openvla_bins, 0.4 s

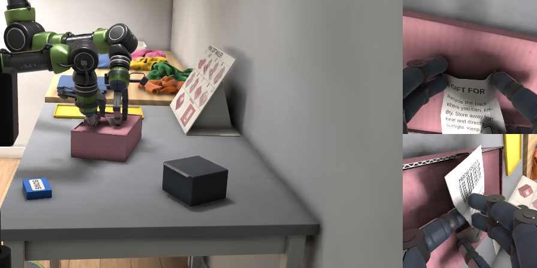R -301 -56 1532, 2 34 94, 10 -94 34, 0, tips 0 -7 145, 12 7 146, -12 7 146. L -244 -48 1570, -4 96 28, 2 28 -96, 46, tips 0 32 145, 12 -31 146, -12 -31 147. Base. Camera 1284, 7 -96 -28

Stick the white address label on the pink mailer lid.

128 128 128 128 128 128 0 128 129 128 128 128 128 128 128 128 128 128 128 128 128 128 97 128 129 128 128 128 128 128 128 128 128 128 128
